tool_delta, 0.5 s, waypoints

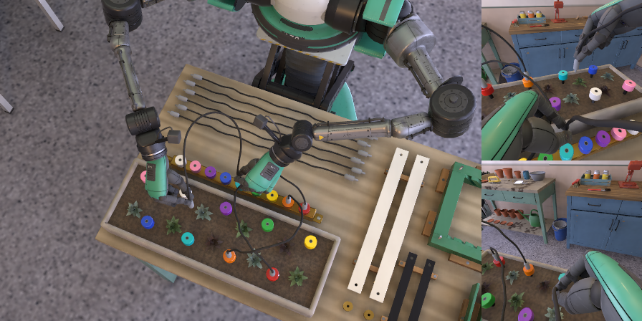R -212 1207 372, 56 81 -18, -39 6 -92, 0, tips 15 39 125, 16 54 126, 7 45 63, -10 42 56, -22 42 51. L -91 1280 451, -54 81 23, 40 0 92, 0, tips 16 -38 125, 17 -54 126, 6 -44 65, -10 -42 58, -21 -40 53. Base. Camera 1413, -6 93 36, 100 7 0

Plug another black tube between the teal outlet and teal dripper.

R494568524502501502500t501517494i503484494m500500499r500500500l501499501 L481506523499500499500t499490497i501511496m500500500r500500501l500500501 B500500500
